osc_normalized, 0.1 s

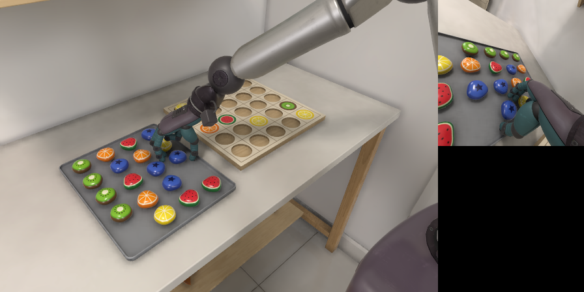R 591 206 768, 1 1 -100, 58 82 1, 56, tips 14 11 124, 24 82 126, 6 82 125, -10 40 66, -21 39 60. Camera 53 424 1256, 66 -41 -62, -53 -85 0

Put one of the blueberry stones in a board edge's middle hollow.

[0.000, 0.000, 0.000, 0.000, 0.000, 0.000, -0.03, 0.004, 0.039, 0.000, 0.000, -0.037, 0.000, 0.000, -0.038, 0.000, 0.000, 0.000, 0.000, 0.000, 0.000, 0.000]
